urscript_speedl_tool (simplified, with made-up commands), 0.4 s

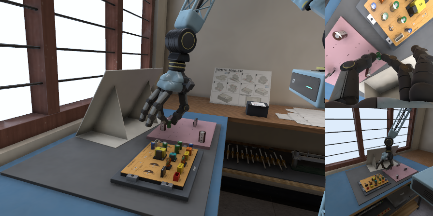R 40 222 763, -7 100 -3, -89 -8 -45, 10, tips 0 -18 175, 30 95 176, 0 15 177, -30 95 176. Base. Camera 330, 1 23 97, 100 -6 0

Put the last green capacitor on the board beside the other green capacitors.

speedl(in_tool([0.157, 0.078, 0.062, 0.00, 0.00, 0.00]), a=5)
rq_move(255)
set_thumb([0.000, 0.000, 0.000])
set_index([0.000, 0.000, 0.000])
set_middle([0.000, 0.000, 0.000])
set_ring([0.000, 0.000, 0.000])
set_base([0.000, 0.000, 0.000])
